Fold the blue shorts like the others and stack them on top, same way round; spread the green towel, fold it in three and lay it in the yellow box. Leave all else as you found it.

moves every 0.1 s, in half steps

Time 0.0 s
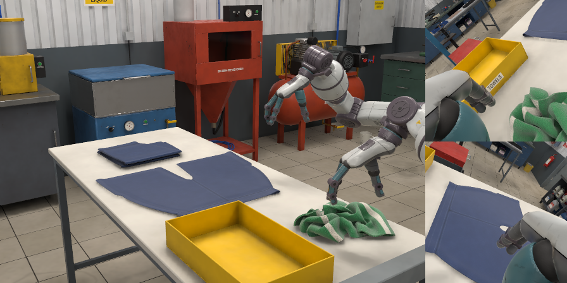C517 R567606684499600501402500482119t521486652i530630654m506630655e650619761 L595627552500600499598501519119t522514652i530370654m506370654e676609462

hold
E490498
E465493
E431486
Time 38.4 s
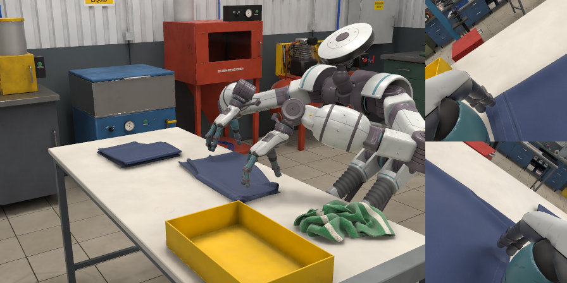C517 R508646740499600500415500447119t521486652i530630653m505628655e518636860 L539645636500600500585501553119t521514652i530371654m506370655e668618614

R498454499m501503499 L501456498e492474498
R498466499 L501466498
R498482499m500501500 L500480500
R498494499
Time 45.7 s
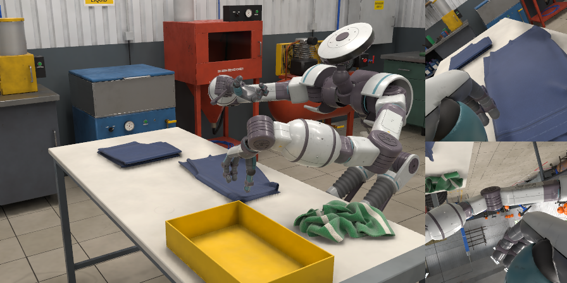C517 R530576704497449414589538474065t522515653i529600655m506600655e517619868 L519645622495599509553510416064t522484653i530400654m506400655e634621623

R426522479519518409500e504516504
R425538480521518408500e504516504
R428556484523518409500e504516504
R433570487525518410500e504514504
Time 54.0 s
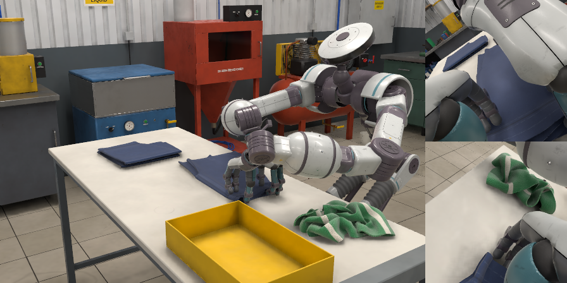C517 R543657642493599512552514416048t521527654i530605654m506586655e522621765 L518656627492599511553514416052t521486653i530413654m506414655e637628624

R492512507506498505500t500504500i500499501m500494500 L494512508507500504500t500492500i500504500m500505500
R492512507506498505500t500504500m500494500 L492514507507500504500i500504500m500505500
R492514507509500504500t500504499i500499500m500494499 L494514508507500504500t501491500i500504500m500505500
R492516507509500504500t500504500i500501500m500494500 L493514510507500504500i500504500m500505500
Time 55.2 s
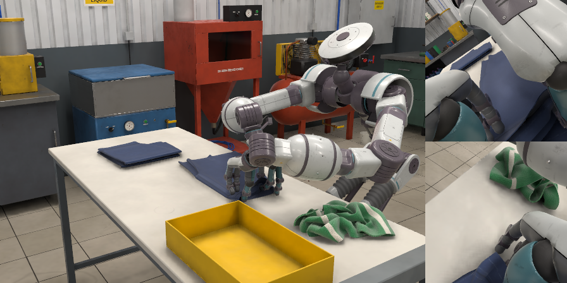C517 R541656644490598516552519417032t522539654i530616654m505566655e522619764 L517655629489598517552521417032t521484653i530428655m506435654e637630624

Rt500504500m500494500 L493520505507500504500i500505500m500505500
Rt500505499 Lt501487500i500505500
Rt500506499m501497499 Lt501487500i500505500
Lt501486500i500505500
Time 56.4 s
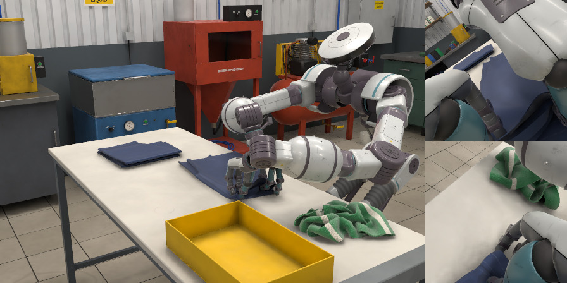C517 R541656644490598517552520417020t524549651i529614654m506564656e522619764 L517656629487597519552523417006t521464655i530438655m506439655e637631624

Lt502476493i499512495m501506497
Lt503472491i499515494m501507496
Ri500485501
hold
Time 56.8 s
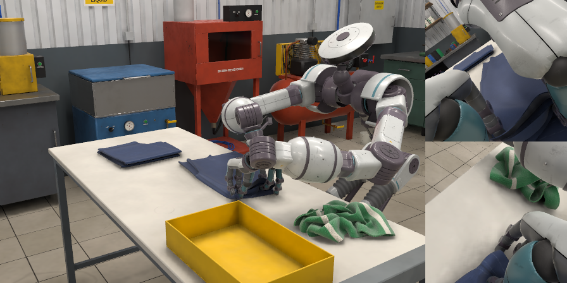C517 R541656644490598517552520417019t524549651i529613654m506564656e522619764 L517656630487597520552523418000t521461654i529440654m506441654e637632625

hold
R493518505506498505500t500516494i500484501m501488494 L496510500t503471490i500516493m500507497
R494514504503498504500t501518493i500482501m501487494 L496506500500500500500t503469489i500517492m500508496
R496510504502500501500t501519492m501486493 L496504500498500499500t504468488i501518492
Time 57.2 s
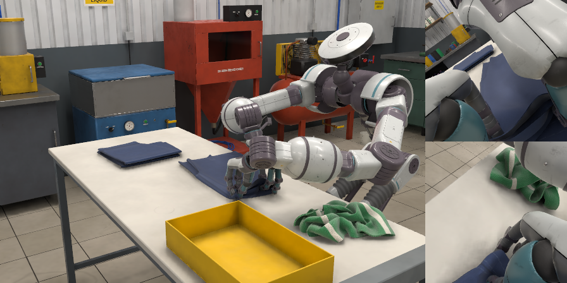C517 R541656644490598516553519417012t524551651i529602655m506565657e522619764 L517656630487597519552523418000t520460654i526440654m505442653e638632625

R496506503500500500500t501519492i500487499 L496502498
Rt500520492i500490498 L496500498m502507496
Rt500520493
R502500501t500520492i500496499 Lt504468488
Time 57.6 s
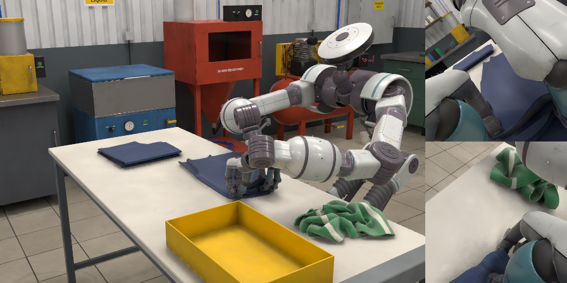C517 R540656645490598516553518417004t525554650i529592654m506566657e522620765 L516656630488597519552523417000t521460654i529440654m506442653e637631625

Rt500520492i500496500
Rt500520492
hold
Rt499520492i500496500
Ri500496499
Rt499520491
Rt499521491i500496499
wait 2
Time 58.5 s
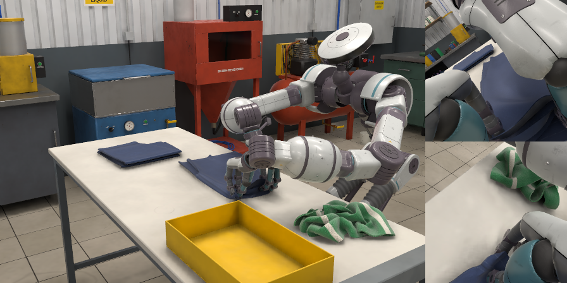C517 R540656645490598516553519417000t526558651i529589654m506568658e522619765 L516656630488597519552523417000t521460654i529440654m506442653e637631625

hold
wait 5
L500502500498500499500
R500502500 L500500500
R500500500 L498498499498500499500
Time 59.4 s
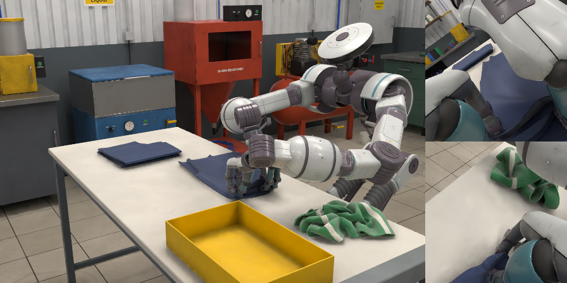C517 R540656645490598516553519417000t526558651i529589654m506568658e522619765 L517656630488598518552522417000t521460654i529440654m506442653e637631624

R500496500498502499500 L498496499498500499500
R499494502 L497494501
R500492504499500497500 L499492502498500499500e497486496
R501490503 L499492502496500498500
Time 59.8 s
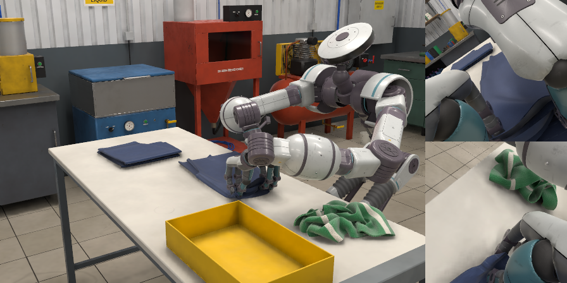C517 R540655645491598515553518417000t526559651i529589654m506568658e521619766 L516655630489598517552520417000t521460654i529440654m506442653e637630624

R498488504498500499500i500496499 L497488501
R498486504 L496486504498500499500
R496480509498500499500 L494480508496500498500
R494472513497500496500 L492472512495500497500
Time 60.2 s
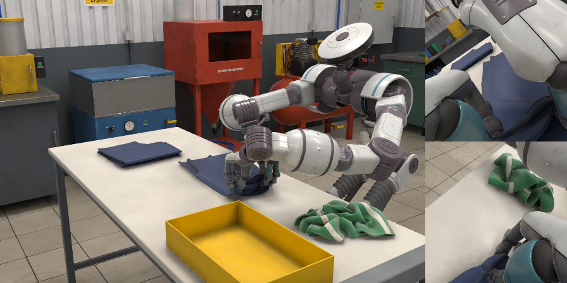C517 R539651646491599514553517417000t526559651i529588653m506568658e521618767 L516651631491598515553518417000t521460654i529440654m506442653e636628624

R489462517 L489464517495500497500
R488458519496502498500e487480522 L486456520495500497500
R487454522496502498500t499519491 L485454521
R485454526496500498500 L484452523495502497500
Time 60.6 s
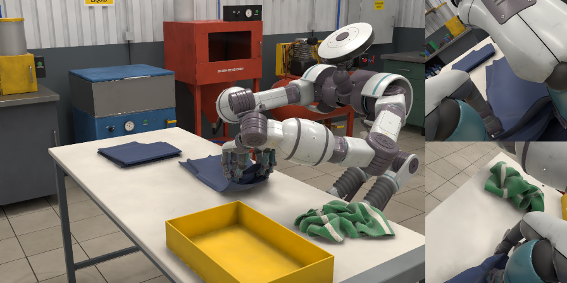C517 R537642650493599511553513416000t526559651i529588653m506568658e518615771 L513643635492599512553514416000t521460654i529440654m506442653e633623625

R485456526496500496500 L482454527495502497500
R483458530496500496500 L479454530495500497500
R479458532496500496500 L478456531495500497500e474466507
R479454534496500496500 L478454536493500496500
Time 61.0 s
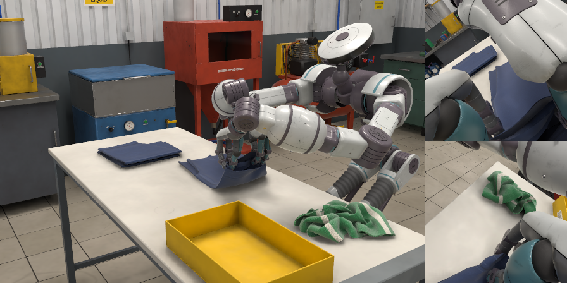C517 R533633656496600507553509416000t526559651i529588653m506568658e515613777 L509634641495600508553509416000t521460654i529440654m506442653e627617626

R476456539496500496500e484486537 L477454538493500496500
R475458541495500497500e484486541 L473456540495500497500
R473464540495502497500e486492542 L472462542495500497500
R473468540496502496500e487496540 L472466542495500497500
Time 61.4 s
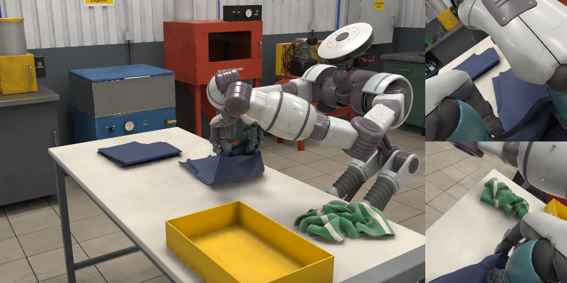C517 R528625664498600503553504415000t526560650i529588653m506568658e512611785 L504625649498600503553504416000t521460654i529440654m506442653e621611629

R475472541496500496500 L472472542495500497500
R475474541496500496500 L473476540495500497500
R475478541496500496500 L472476542495500497500
R475480541496500496500 L475480541495500497500
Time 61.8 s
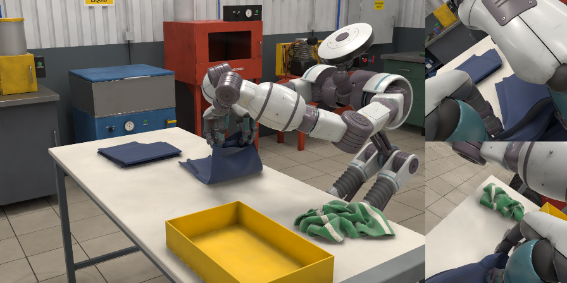C517 R523620673501600499554499416000t526560650i529588653m506568658e510612794 L499620658500600500554500416000t521460654i529440654m506442653e613606634

R475484541497500496500 L475482541495502497500
R473484540496500498500 L474486538495502497500e468478524
R476486539496500498500 L474488538495500497500e470476523
R478490536497500496500 L478488536495500497500
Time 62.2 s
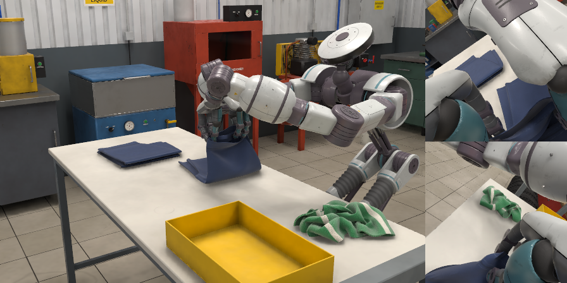C517 R517617681502600496554496416000t526560650i529588653m506568658e508613802 L493617666502600496553496415000t521460654i529440654m506442653e607602639

R487494522 L487494522
hold
R501500498500500500500
hold
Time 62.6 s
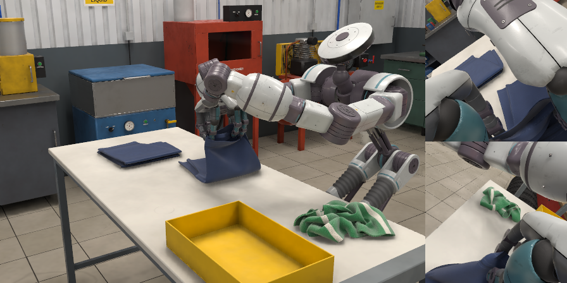C517 R516617683503600496554495416000t526560650i529589653m506568658e508613804 L492617668503600495553494415000t521460654i529440654m506442653e604601641

R502498501
hold
hold
R500500500 L499500502
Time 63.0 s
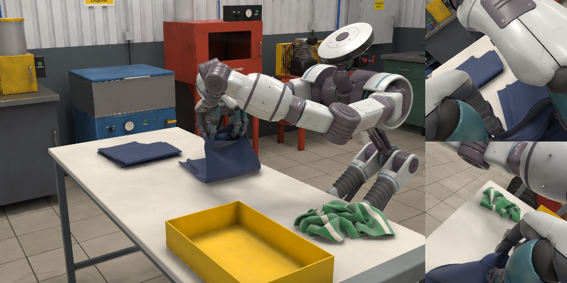C517 R516616683503600496554494416000t526560650i529589653m506568658e508613804 L492616668503600495553495415000t521460654i529440654m506442653e604601641

R495500511498502499500 L493500510498500499500
R487500522496502498500 L485500521
R479500534495500497500e496506536 L479500532496500498500
R477500538496500496500e496506538 L478500536495500497500
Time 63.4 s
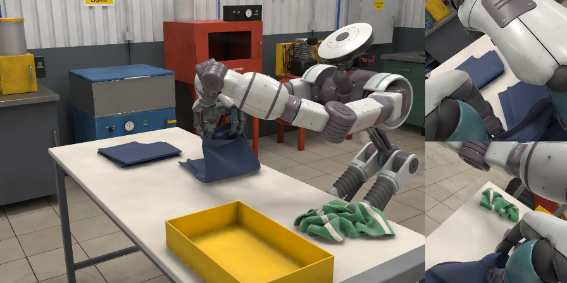C517 R513617688504600493553492416000t526561650i529589653m506568658e508615809 L489617673504600494553493415000t521460654i529440654m506442653e602600643

R477502538496500496500e497510541 L476502539495500497500
R476502539494500495500 L475502541495500497500
R474504543493500496500 L471504544493500496500
R470502546493500496500 L470504546493500496500
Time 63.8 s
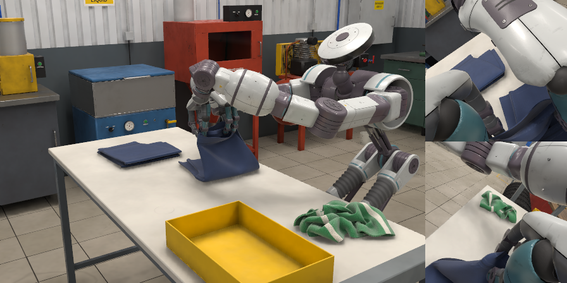C517 R508617696507599488553486417000t526561650i529589653m506568658e507618818 L484617681507599489553487416000t521460654i529440654m506442653e595598650

R469504549494500495500 L470506547493500496500e468482538
R469506549494500495500 L470506547493500496500e466484541
R469514549492500494500 L470512547493500496500e465486543
R469522549492500494500 L470522550493500496500e465494543
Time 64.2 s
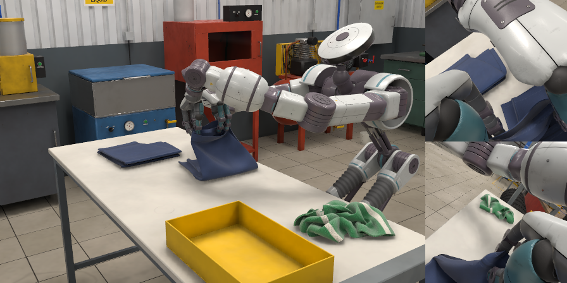C517 R501619706511598482553479418000t527561650i529589653m506568658e508622828 L478619691510598485552482417000t521460654i529440654m506442653e588595658

R469530549490500493500 L469530549491500496500e466496546
R469534549490502493500 L468534551491502496500e466500550
R470540550490502493500 L469538549493500496500e467502548
R471540548490500493500 L471540548493500496500
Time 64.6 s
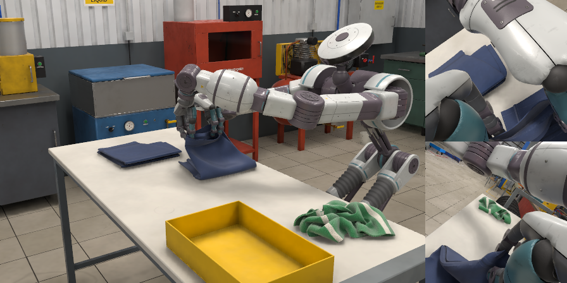C517 R495627716516595475551470419000t527562650i529589653m506568658e510629839 L471627702514597479552475418000t521460654i529440654m506442653e581595669

R472542547492500494500 L473542545491500496500
R474542543492500494500 L472542542491500496500
R472542542490500493500e517526542 L473542540491500496500e474492552
R476542539490500493500 L476544539491502496500e479480552
